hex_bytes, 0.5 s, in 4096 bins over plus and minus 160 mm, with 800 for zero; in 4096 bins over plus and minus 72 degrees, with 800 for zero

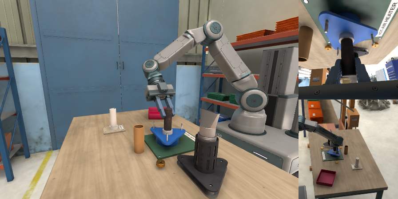R 67 154 488, 26 71 -66, 93 0 37, 27. Camera 270, 0 20 98, 100 0 0

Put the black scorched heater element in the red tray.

6E98016BE800800800FFF
